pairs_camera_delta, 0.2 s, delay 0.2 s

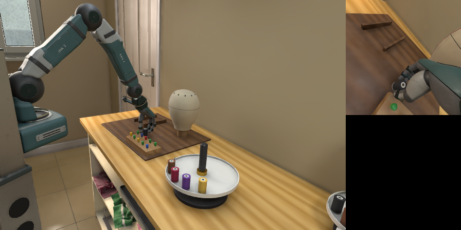R -145 80 1210, -18 97 18, 73 1 68, 29, tips 15 24 125, 23 67 126, 7 69 126. Camera 1308, 3 -95 -32

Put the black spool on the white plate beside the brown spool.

position x=+0 y=+0 z=+0 rotation rx=+0.0 ry=+0.2 rz=-0.1 grip=-23 thumb thumb_x=+0 thumb_y=+5 thumb_z=+0 index index_x=+0 index_y=-7 index_z=+0 middle middle_x=+0 middle_y=-9 middle_z=+0
